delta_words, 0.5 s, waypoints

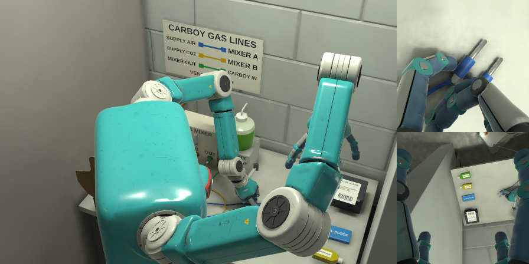R 248 718 789, 0 100 0, -17 0 99, 126, tips 0 -73 123, 72 0 123, 0 72 123, -72 0 123. L 192 1403 1310, 46 89 3, 88 -46 9, 0, tips 0 -23 79, 18 0 123, 0 7 96, -18 0 123. Base. Camera 1426, -1 63 78, 100 2 0

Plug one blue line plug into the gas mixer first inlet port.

R right 0 L right 6 down 10 away 1 tipaway 0t500500506i501500500m500508488r500500500 B500500500
